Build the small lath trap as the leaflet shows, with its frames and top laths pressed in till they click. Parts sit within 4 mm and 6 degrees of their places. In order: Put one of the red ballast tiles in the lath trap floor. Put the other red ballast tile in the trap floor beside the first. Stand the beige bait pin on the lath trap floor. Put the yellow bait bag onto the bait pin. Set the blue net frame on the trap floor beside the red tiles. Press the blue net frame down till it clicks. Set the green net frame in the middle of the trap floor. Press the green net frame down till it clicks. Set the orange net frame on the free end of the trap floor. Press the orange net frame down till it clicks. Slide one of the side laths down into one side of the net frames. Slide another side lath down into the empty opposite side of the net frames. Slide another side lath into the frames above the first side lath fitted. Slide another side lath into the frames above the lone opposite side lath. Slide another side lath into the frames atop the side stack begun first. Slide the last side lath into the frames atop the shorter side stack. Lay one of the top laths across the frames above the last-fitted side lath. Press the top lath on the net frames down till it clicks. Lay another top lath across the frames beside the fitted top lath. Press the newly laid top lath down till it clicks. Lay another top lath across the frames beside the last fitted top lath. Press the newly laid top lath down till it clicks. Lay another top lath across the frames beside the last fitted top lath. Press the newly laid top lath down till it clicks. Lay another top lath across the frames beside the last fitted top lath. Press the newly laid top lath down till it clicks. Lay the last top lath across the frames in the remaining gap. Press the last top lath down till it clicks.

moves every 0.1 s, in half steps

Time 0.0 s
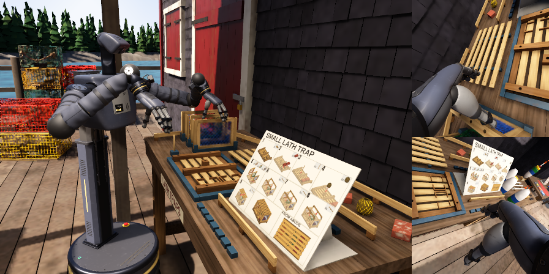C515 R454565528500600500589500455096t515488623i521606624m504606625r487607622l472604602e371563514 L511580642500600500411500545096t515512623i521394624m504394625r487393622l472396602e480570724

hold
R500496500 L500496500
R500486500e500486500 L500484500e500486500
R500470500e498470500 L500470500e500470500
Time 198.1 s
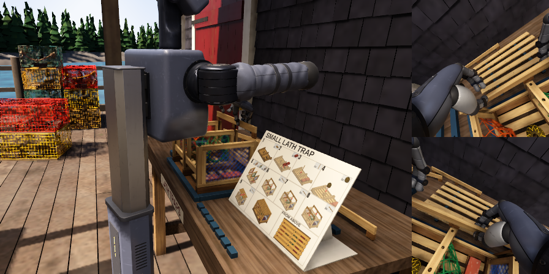C515 R538569570494597525594497534003t515538624i523556626m507557625r490543556l478542551e579513499 L525564608502600494406500466019t515468623i523435624m506434624r490460565l479461559e423511628

L500536500t499508503i501496502m500497502r500500502l500500501
L498530499t500504501
L498516499t500504501i500499500
R500498500
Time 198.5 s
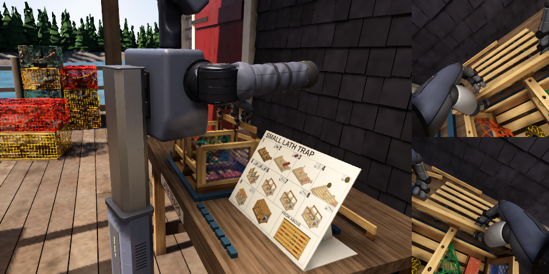C515 R538569570493597525594498534003t515538624i523556626m507557625r490543556l478542551e579513499 L525569608502600493406500466026t515473624i524433626m506433625r490460566l478461559e424513628

hold
Lt500495500i500504500m500505500
Li500505500
Lt500495500i500505500m500506500
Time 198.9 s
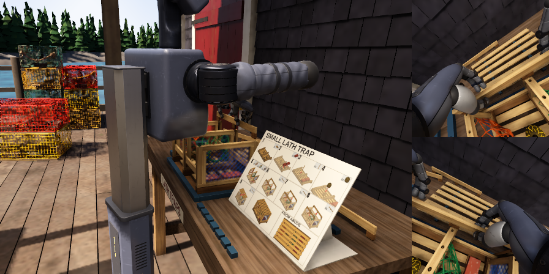C515 R538569570493597525594498534003t515538624i523556626m507557625r490543556l478542551e579513499 L525569608502600494406500466018t515470624i524437625m506437626r490460566l478461559e423513628

Lt500496500i500505500m500506500
Lt500496500i500505500m500506500
Lt500496500i500505500m500506500
L501500498t500495500i500505500m500506500
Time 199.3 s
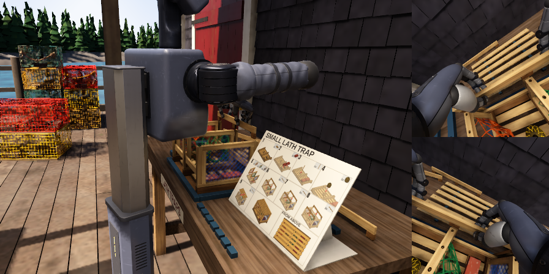C515 R538569570493597525594498534003t515538624i523556626m507557625r490543556l478542551e579513499 L525569608502600494406500466008t515466625i524443626m506444626r490460566l478461559e423513628

Lt499500500i500505500m500506500
Li500506500m500500499
L500500500t501493498i500502499m500503498
Lt502483495i499504498m499506497r500499498l501499498
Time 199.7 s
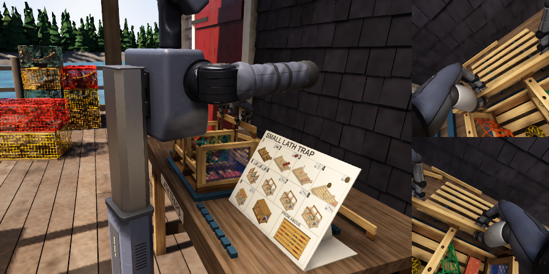C515 R538569570493597525594498534003t515538624i523556626m507557625r490543556l478542551e579513499 L525569608502600494406500466006t515466625i524446626m507446625r490460566l478461559e424513628

Lt503477492i498507496m499510496r500500497
Lt502477492i498509496m499511495r500500497l501500497
Lm499511494r500500497l500500498
Lr500500497l500500498
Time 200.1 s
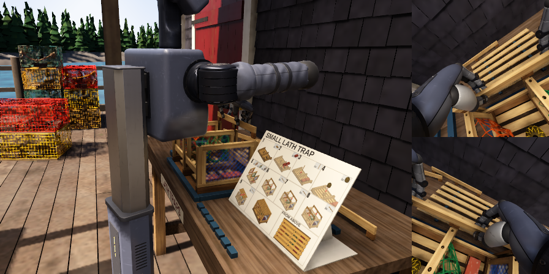C515 R538569570493597525594498534003t515538624i523556626m507557625r490543556l478542551e579513499 L525569608502600494406500466004t515464625i524446625m506446626r490460562l479461556e424513628

Li497509496r500500497l500500498
Lr500500497l501499498
hold
R501500498 Lr500499497l500499498
R501502498503502500500 L503498500502500501500
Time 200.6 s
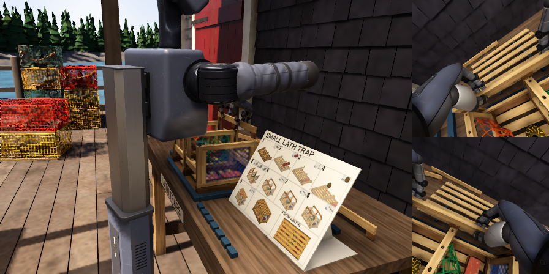C515 R538569570493597525594498534003t515538624i523556626m507557625r490543556l478542551e579513499 L525569608502600494406500466004t515464625i523446625m506446626r490460559l479459553e424513628

L504498501
R501504498 L504500501503502500500m500511494r499499499l500499498
R501506498502500501500 L500504500
R500508500 L498508499
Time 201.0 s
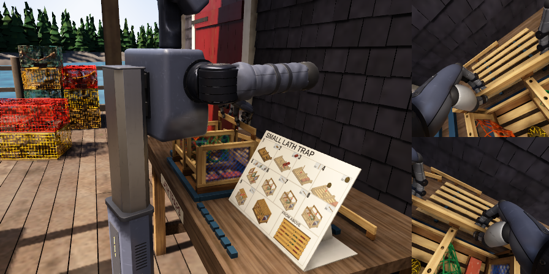C515 R538570570493596526594497533004t515538624i523556626m507557625r490543556l478542551e580514499 L525569608502600495406501467004t515464625i523446625m507446626r490458557l478458551e425513628

R500508500 L500510500r500499499
R500508500 L500510500
R500510500 L500510500
R498510499 L500508500
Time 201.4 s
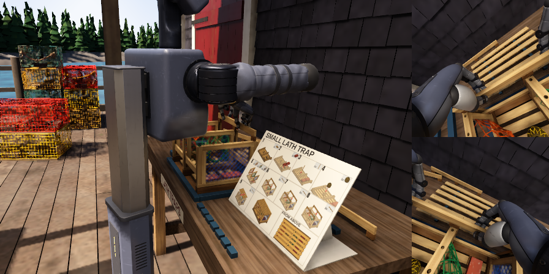C515 R538572570493596526594497533003t515538624i523556626m507557625r490543556l478542551e580515499 L525572608502600495406501467004t515464625i523446625m507446625r490458556l478458551e425514628

R498508499 L500508497
R501508498 L500508497
L500506500
R500500500
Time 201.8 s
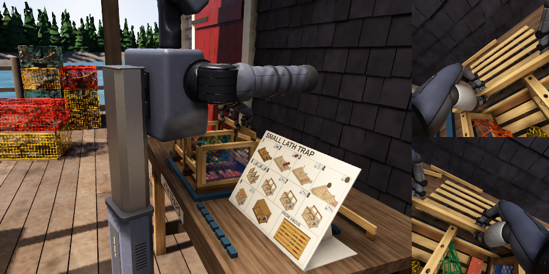C515 R538574570493596526594497533003t515538624i523556626m507557625r490543556l478542551e580516499 L525573608502600495406500467004t515464625i523446625m507446625r490458556l478458551e425514628

hold
hold
R498522499 L498522499
R498548499 L498548499
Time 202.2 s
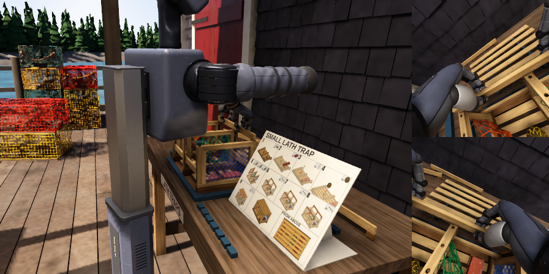C515 R538578570493596526594497533003t515538624i523556626m507557625r490543556l478542551e579517499 L525577608502600495406500467004t515464625i523446625m507446625r490458556l478458551e425515628

R500562500e498532503 L500562500
R502566501e492532507 L502566501
R501564498e496534502 L501564498
R500558497e492534504 L500558497
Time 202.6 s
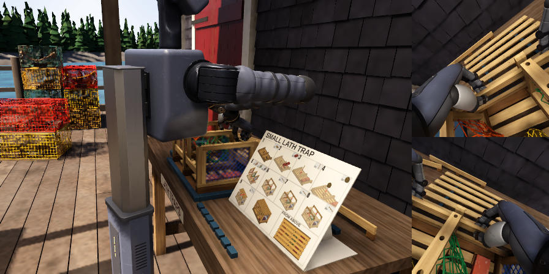C515 R538592570493596526594498533004t515538624i523556626m507557625r490543556l478542551e578525500 L525591608502600495406500467004t515464625i523446625m507446625r490458556l478458551e427520629

R498542499 L498544499
R500526500 L500526500
R500512500 L500512500i499508497m498512494r500499500
hold
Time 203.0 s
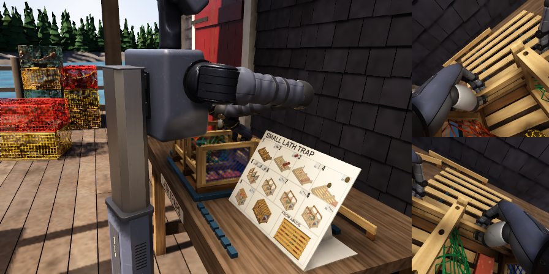C515 R538597570493596526594497533003t515538624i523556626m507557625r490543556l478542551e578529501 L525596608502600495406500467004t515464625i524446625m507446625r490457556l478458551e429522629

hold
Rt502515495i499492497m499493497 Lt502484494i499506498m499509495
Rt501505498i500497499m499498499 Lt501494498i499502499m500503498
Rt500499500i500501500m500501500 Lt500501500i500499500m500499500
Rt500498500i499502500m500502500 Lt500502500i500498500m500498500
Rt500497500i499503500m501503500 Lt500503500i500497500m500497500
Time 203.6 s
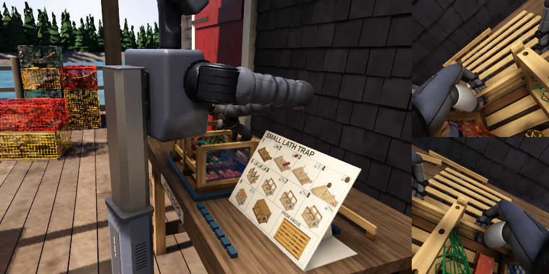C515 R538597570493596526594497533008t515535625i523559626m507559625r490543556l478542551e578529501 L525596608502600495406500467008t515467625i524444625m506444626r490457556l478458551e429522629

Rt500496500i500504500m500504500 Lt500504500i500496500m500496500
Rt500495500i501505500m500505500r500498503l501498502 Lt500504500i500494500m500493500r500502503l500502504
Ri501503500m499503500r500498506l500499503 Lt500502500i500495500r500501503l500501503
Rr500500505l501498505 Lr500502507l500502505
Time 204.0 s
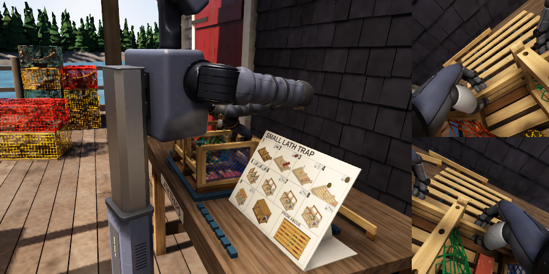C515 R538597570493596526594497533018t515530625i523563626m507563625r490541560l478541554e578529501 L525596608502600495406500467018t515471625i524438625m506437626r490458559l478460554e429522629

Rr500500503l500499503 Lt500499500r500500504
R501496498r500500502 L500496500r500500502l500500502
R501474498r500500502l500500502 L500474500r500500502l501500502
R500450500r500500502 L500450500e493476500
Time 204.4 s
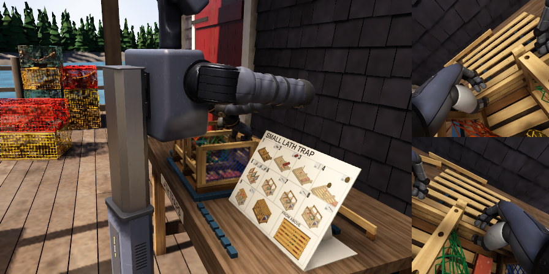C515 R538593570493596526594497533018t515530625i523563626m507563625r490541563l478540557e578528500 L525592608502600495406500467018t515470625i524437625m506437626r490459563l478461557e428522629

R498434499r500500502 L500434497r500500502e490470500
R501428498t500497500i500503500m500503500l500500502 L500428497r500500502l500500502e490474500
R510434493500500497500r500499501 L497434500
R523448485502500494500r500499501 L496444505500498500500r500501501
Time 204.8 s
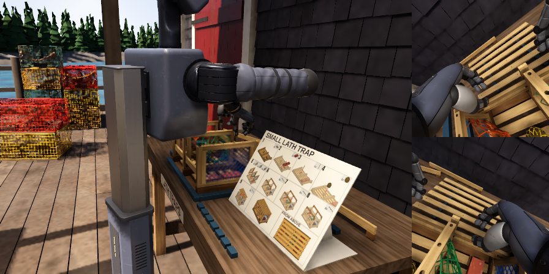C515 R540578569495596527594496533023t515528625i523566626m507566625r490541565l478540559e580519499 L525578608502600495406501467018t515470625i524437625m506437626r490459566l479461559e425516628

R551470468503500490500r500499501 L494462511
R577486453503500485500e534472431 L492476514500496503500
R589496444505500484500e532474419 L490482517502494501500
R589496444505500484500e530482413 L490480517e484492495
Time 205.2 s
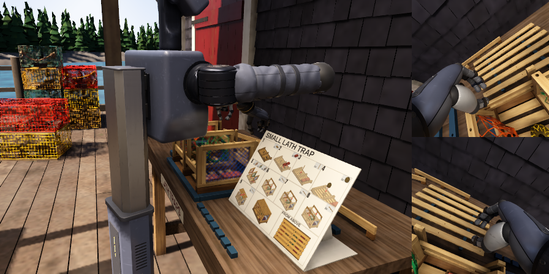C515 R557576559505595530593484533024t515527625i523566626m507566625r490540566l478540559e586514485 L523572612502600496407500464018t515470625i524437625m506437626r490460566l479461559e422515628

R588496445503500482500l501499500e525486412 L487478520500496500500
R588496445504502481500e522490407 L485478524500494500500
R586500441503502485500e514492403 L483478527502494501500
R584502437503500490500e507490396 L483472530502492501500
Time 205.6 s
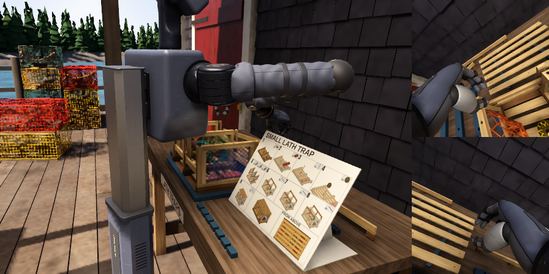C515 R576575546517593532591473532024t515527625i523566626m507566625r490540566l479539559e591511464 L520567617502600497408501460018t515470625i524437625m506437626r490460566l479461559e418513626

R575512429500500497500 L483472527502492501500
R565524419494502508500 L483478523502490501500
R559528417492502514500e484502381 L489480519502490501500
R555530416491500518500e473498388 L490482517502490501500
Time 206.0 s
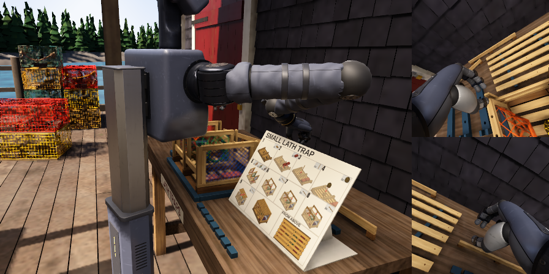C515 R591580528511595528592480533024t515527625i523566626m507566625r490540566l479539559e589511438 L517562622501600498412500453018t515470625i524437625m506437626r490460566l479461559e414513625

R553532415490500520500e467496393 L490484517502492501500
R553532415490500520500e460512399 L491486516502492501500
R553532415491500518500e456524408 L489486514502492501500
R553534415491500518500e457518424 L490486513502492501500
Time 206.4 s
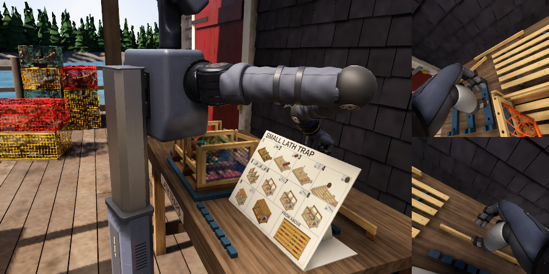C515 R602588509496598522594496534024t515527625i523566626m507566625r490540566l479539559e580514416 L514559626501600499415500448018t515470625i524437625m506437626r490460566l479461559e413512624

R553534415491500518500e461512439 L492486514502492501500
R553536415490500520500e465514449 L491486516502494501500
R551544418490500517500 L492488514502494501500
R549552424491500516500 L492490514500492500500
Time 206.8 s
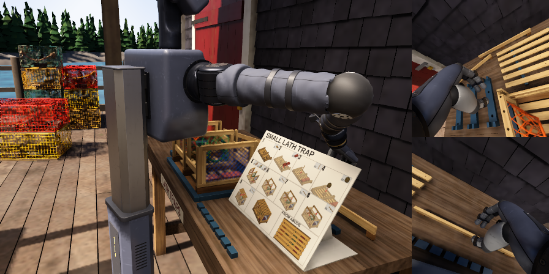C515 R612597490482597515594512533024t515527625i523566626m507566625r490540566l479539559e573516405 L512556629500600500418500443018t515470625i524437625m506437626r490460566l479461559e412512624

R541564434492500514500 L493490512500494500500
R534574448493500512500 L496490509502496501500
R519568467 L498494506
R508550486498500503500 L499498502500498500500
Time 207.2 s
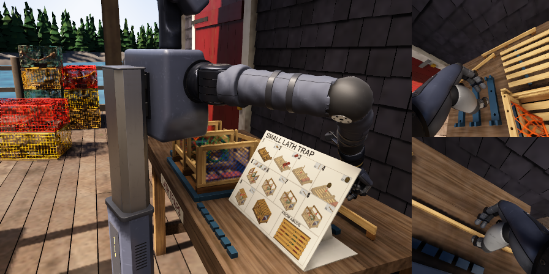C515 R618611480474596512592521533024t515527625i523566626m507566625r490540566l479539559e574519405 L512554631500600500419500441018t515470625i524437625m506437626r490460566l479461559e411512624

R502526497
hold
hold
L500500500
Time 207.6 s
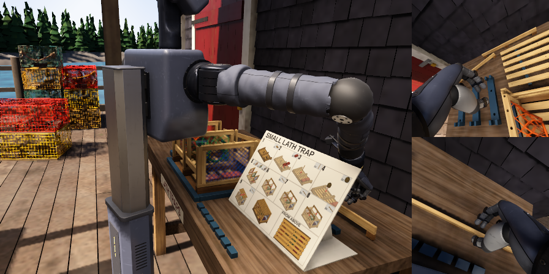C515 R618613480474596511592521532024t515527625i523566626m507566625r490540566l479539559e575519407 L511554631500600500420500441018t515470625i524437625m506437626r490460566l479461559e411512624

R500504500
R500520500
R499536502
R499540502500498500500
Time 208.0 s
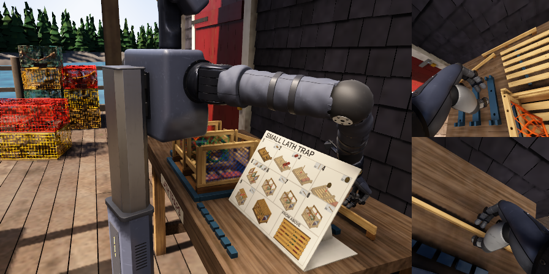C515 R618619481474596511592521533024t515527625i523566626m507566625r490540566l479539559e576521409 L512554631500600500420500441018t515470625i524437625m506437626r490460566l479461559e411512624

R500534500
R500518500
hold
hold
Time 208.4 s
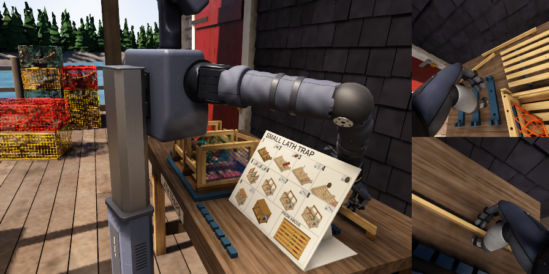C515 R618622480474596511592521533024t515527625i523566626m507566625r490540566l479539559e577522411 L512554631500600500420500441018t515470625i524437625m506437626r490460566l479461559e411512624

R498500499t500505500i500495500m500496500
Rt500506500i500494500m500495500
R500500500i500493500m500495500
Rt500505500i500493500m500495500
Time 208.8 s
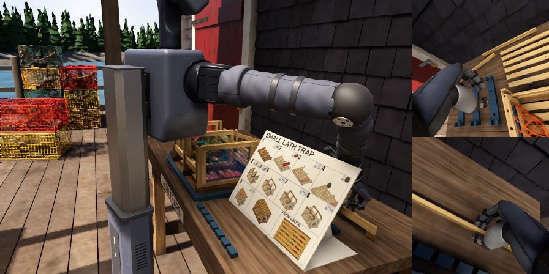C515 R618622480474596511592521533012t515533625i524559626m507561625r490540566l479539559e577522411 L512554631500600500420500441018t515470625i524437625m506437626r490460566l479461559e411512624

Rt500505500i500493500m500495500
Rt500505500i500493500m500495500
Rt500500499i500498499m500494500
Rt501504498i499495498m500499499
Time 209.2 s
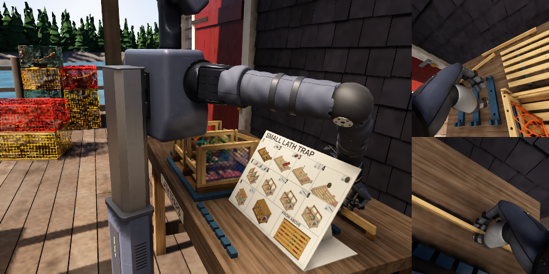C515 R618622480474596511592521533007t515533625i524555626m507556626r490540566l479539559e577522411 L512554631500600500420500441018t515470625i524437625m506437626r490460566l479461559e411512624

Rt501512496i499493497m499497498r500501499l500501499
Rt502520494i498490497m499495497r500500497l500500498
Rt502523492i497488496m499492496l501500497
Ri496487495r500500497l501500497
